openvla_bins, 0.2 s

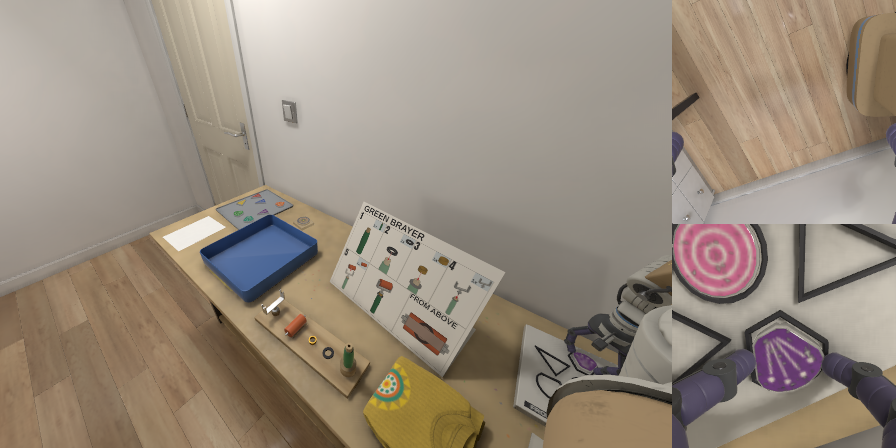R 621 337 630, 0 82 58, -36 -54 76, 42, tips 0 -26 146, 0 32 147. L -593 442 -45, 0 82 58, 87 -29 41, 126, tips 0 75 146, 0 -74 147. Base. Head -30 35. Camera 675, 0 -82 -58

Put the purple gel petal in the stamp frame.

128 128 128 128 128 128 101 128 125 128 128 132 128 128 128 128 128 128 128 255 128 128 128 128 128 128 128 128 128 128 128
